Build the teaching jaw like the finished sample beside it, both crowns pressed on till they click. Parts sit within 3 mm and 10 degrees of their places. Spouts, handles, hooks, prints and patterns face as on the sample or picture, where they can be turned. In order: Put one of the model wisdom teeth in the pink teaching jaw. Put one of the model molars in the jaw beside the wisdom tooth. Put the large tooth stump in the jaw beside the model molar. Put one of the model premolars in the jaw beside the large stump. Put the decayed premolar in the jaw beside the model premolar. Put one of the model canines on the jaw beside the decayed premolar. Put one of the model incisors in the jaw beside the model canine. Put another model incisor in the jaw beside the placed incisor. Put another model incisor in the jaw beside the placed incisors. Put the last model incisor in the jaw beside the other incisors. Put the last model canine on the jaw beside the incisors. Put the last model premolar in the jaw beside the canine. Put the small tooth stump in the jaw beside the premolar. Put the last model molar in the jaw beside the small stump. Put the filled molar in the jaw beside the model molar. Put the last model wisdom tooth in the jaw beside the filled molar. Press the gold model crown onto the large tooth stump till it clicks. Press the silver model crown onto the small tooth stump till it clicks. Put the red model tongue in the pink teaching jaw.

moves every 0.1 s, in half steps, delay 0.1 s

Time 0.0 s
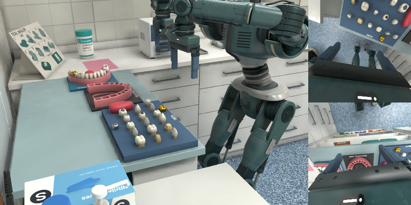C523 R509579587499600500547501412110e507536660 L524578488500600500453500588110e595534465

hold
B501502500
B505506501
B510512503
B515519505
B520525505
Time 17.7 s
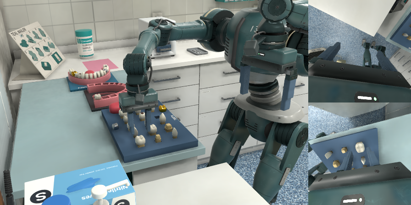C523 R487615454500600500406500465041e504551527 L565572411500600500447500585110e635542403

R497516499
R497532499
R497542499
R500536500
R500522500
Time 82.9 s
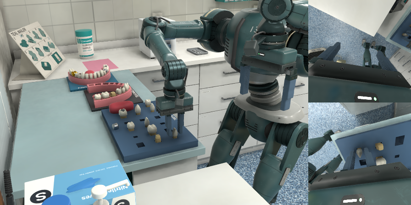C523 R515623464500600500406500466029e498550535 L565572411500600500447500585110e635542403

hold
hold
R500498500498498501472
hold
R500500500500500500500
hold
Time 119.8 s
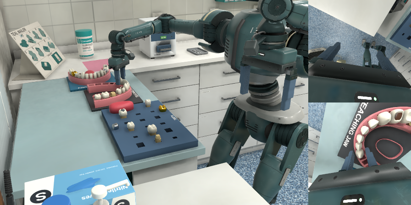C523 R457620586500600500456500410034e514560635 L565572411500600500447500585110e635542403

R502464499
R503448496500502500500
R508450486500506500500
R515464473500510500500
R528482455502518499500
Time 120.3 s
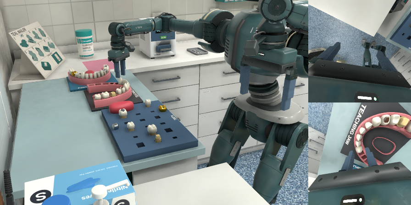C523 R458610585499600500453499412034e514559635 L565572411500600500447500585110e635542403

R539494435502524499500e482490485
R550500417499530498500e477488479 Le503494501
R555502406499536498500
R558500402500538500500
R560500401500538500500
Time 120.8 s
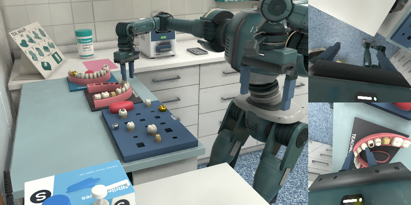C523 R470609565500600500432500426034e509557630 L565572411500600500447500585110e636542403

R560500401499540498500
R560500401499540498500e455488440
R556502407500538500500e457484435
R551504415500534500500
R544510430499528498500
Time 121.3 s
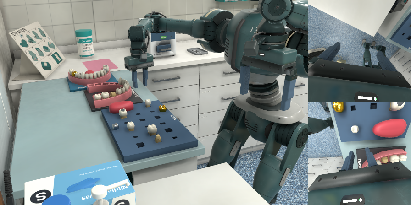C523 R485609540499600501412500453034e498555615 L565572411500600500447500585110e635542403

R531518449499520498500
R518520470500512500500
R508520486500506500500
R503516496
R500514500
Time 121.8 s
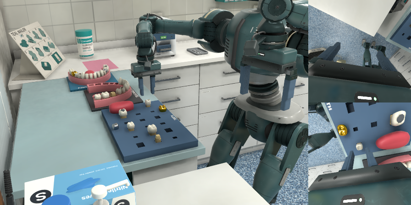C523 R491613530500600501406500466034e492555605 L565572411500600500447500585110e635542403

hold
R500504500
hold
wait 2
R500506500
R500514500
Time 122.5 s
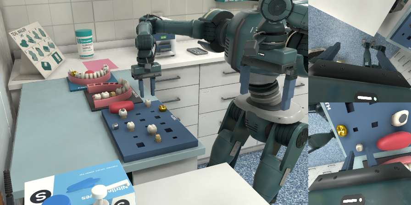C523 R491615530500600500406500465034e492556604 L565572411500600500447500585110e635542403

R500530500
R500540500
R500536500
R500522500
R500510500
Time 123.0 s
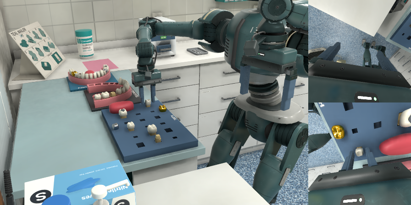C523 R491623530500600500406500465034e492559604 L565572411500600500447500585110e635542403

hold
hold
hold
R500500500500502500466
hold
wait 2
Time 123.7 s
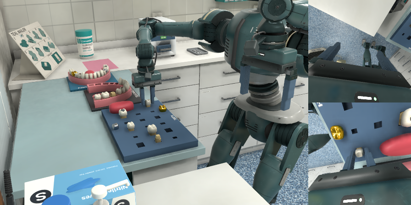C523 R491623530500600500406500466025e492560604 L565572411500600500447500585110e635542403

hold
hold
R500496500
R500490500
R500474500
R500452500
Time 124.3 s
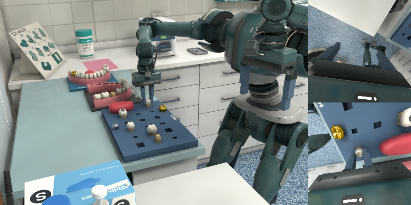C523 R491623530500600500406500466021e492559604 L565572411500600500447500585110e635542403

R498430501500498500500e503468505
R497418504500496500500
R492422514500492500500
R481438529500486500500
R468462545500480500500
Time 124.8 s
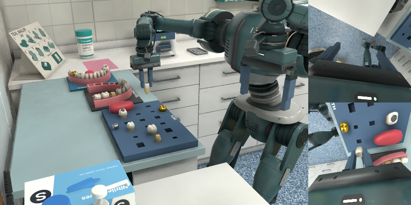C523 R490606531500600500407500463021e493553606 L565572411500600500447500585110e635542403

R458482560500472500500
R451496573500466500500
R446500580500462500500
R444500581500462500500
R444500581500460500500
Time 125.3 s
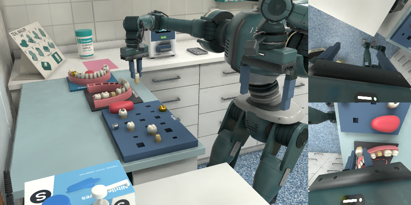C523 R479600547500600500420500441021e500554619 L565572411500600500447500585110e635542403

R444502581501460502500
R446502580501460502500
R445500583500460500500
R444500581500460500500
R447500577501462502500
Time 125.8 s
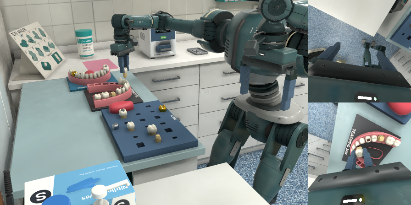C523 R463600571501600500448500414021e508557629 L565572411500600500447500585110e635542403

R451500573501464502500
R458502564501470502500
R468504550501476502500
R478506530500484500500
R488510516500492500500
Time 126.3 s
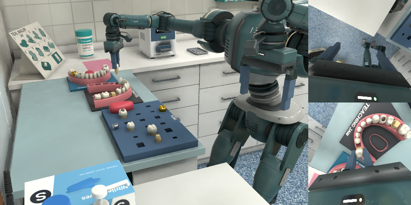C523 R453601587500600500473500404021e511557632 L565572411500600500447500585110e635542403

R494512506
R498510501
R500506500
hold
hold
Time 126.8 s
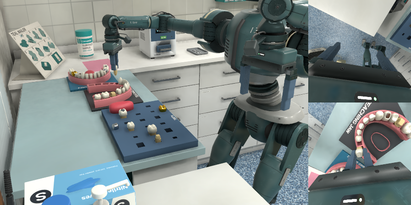C523 R451603588500600500475500403021e511558632 L565572411500600500447500585110e635542403

hold
R500508500500498500500
R500518500
R500530500
R500538500
R500546500
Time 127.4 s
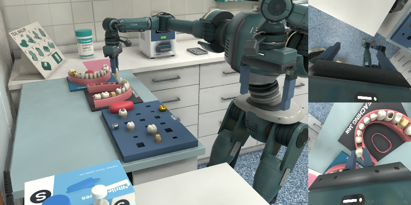C523 R451608588500600500476500403021e511558632 L565572411500600500447500585110e635542403

R500548500e501500502
R500544500e501500502
R500536500e501502502
R500528500e498504501
R501526502
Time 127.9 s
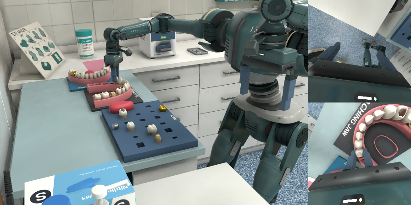C523 R451618588500600500476500403021e512559632 L565572411500600500447500585110e635542403

R501522502
R501518502
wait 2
R501510502
R501506502
R501504502
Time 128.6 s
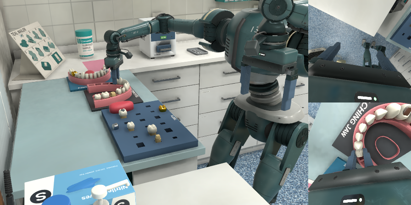C523 R451620588499600500476500403021e511559632 L565572411500600500447500585110e636542403

hold
hold
R500500500500500500500
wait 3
R500500500500500500510
R500500500500500500509
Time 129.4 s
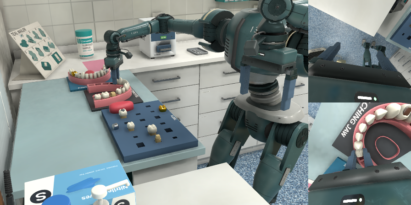C523 R451620588500600500476500403022e512559632 L565572411500600500447500585110e635542403

hold
hold
R500498500
R500492500
R502480499
R502458499
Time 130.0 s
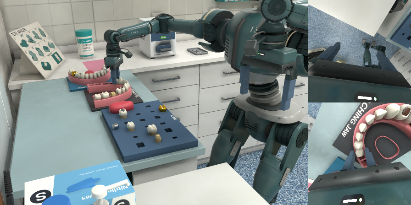C523 R451619588500600500476500403030e512559632 L565572411500600500447500585110e635542403

R503446494
R506452483500504500500
R513468465502508499500
R521486443502512499500
R530496422499516498500
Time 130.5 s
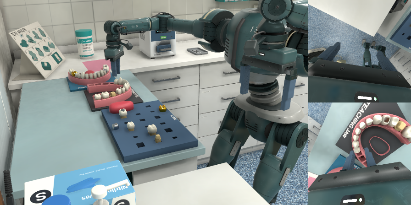C523 R453609583500600500472500404030e511558632 L565572411500600500447500585110e635542403

R536500405499520498500
R540500395500522500500
R543502392500524500500
R541500393500524500500e460494444
R540500394500524500500e458492441
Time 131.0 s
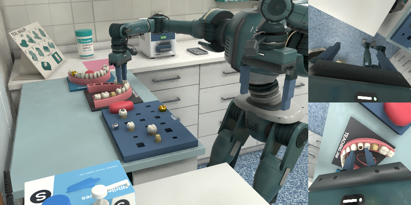C523 R463609558500600500454500411030e503558623 L565572411500600500447500585110e635542403

R541500393500524500500e458492432 Le503496501
R542502394499524498500e460494424
R541500393499522498500
R541498393500522500500
R541500393500524500500
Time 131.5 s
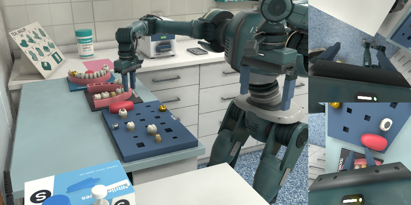C523 R474609529500600500437500422030e492556604 L565572411500600500447500585110e636541403

R540500394498524501500
R541500393498524501500
R543500392500524500500
R541500393500524500500
R541500393498524501500
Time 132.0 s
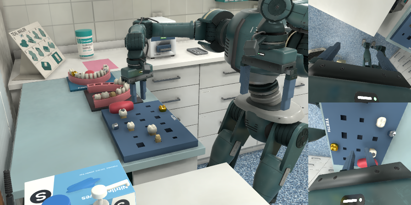C523 R484609504500600501423500436030e486556578 L565572411500600500447500585110e636541403

R542500394498524501500e512494397
R542500394500522500500e521490397
R540500395500522500500
R538502399498522501500
R535504410498520501500
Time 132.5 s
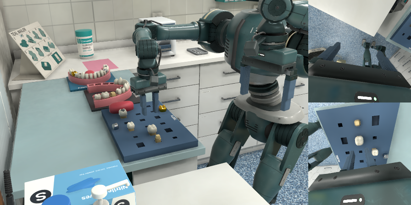C523 R494609476500600501411501454030e490555550 L565572411500600500447500585110e636542403

R529512429498516501500
R519518451498510501500
R510520472498506501500
R503520489
R501516497
